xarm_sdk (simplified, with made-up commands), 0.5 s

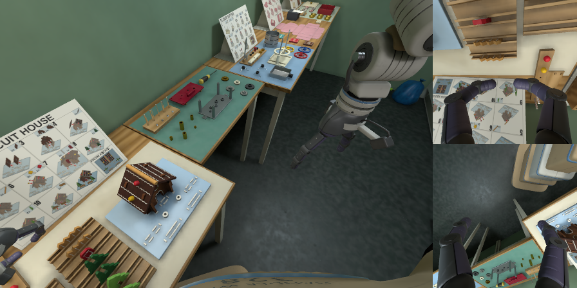R 294 -330 312, 0 0 -100, -11 99 0, 123, tips 0 -70 146, 0 70 147. L 331 417 128, 29 7 -96, -64 76 -14, 28, tips 0 22 130, 0 -22 131. Base. Camera 90 -20 674, 63 -17 -76, -26 -97 0
right.set_servo_cartesian([293.9, -330.2, 311.7, -180.0, 0.0, -173.5])
right.set_gripper_position(829)
right.move_thumb(0.0, -70.1, 146.4)
right.move_index(0.0, 69.5, 147.0)
left.set_servo_cartesian([331.0, 416.6, 128.4, -171.8, 14.9, -137.7])
left.set_gripper_position(186)
left.move_thumb(0.0, 22.3, 130.1)
left.move_index(0.0, -22.0, 130.8)
base.move(0.0, 0.0, 0.0)

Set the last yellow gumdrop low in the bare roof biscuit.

right.set_servo_cartesian([294.3, -330.5, 311.5, -179.9, 0.0, -173.5])
right.set_gripper_position(828)
right.move_thumb(0.0, -69.7, 146.3)
left.set_servo_cartesian([303.0, 508.7, 78.1, -180.0, 20.3, -108.3])
left.set_gripper_position(188)
left.move_thumb(0.0, 22.5, 130.0)
left.move_index(0.0, -22.0, 130.7)
base.move(0.2, 0.1, 0.0)
